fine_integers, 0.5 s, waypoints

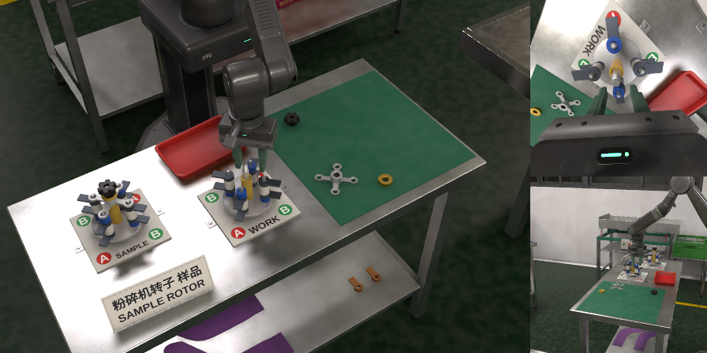R 602 -200 806, 0 1 -100, -73 -69 -1, 41. Base. Camera 1450 -664 1802, -59 35 -73, 54 84 -3
60220,-19958,80624,-28793,12373,76,4133,0,0,0

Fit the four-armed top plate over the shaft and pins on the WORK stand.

62132,-15334,84940,-27960,14292,120,4133,-37,-17,0
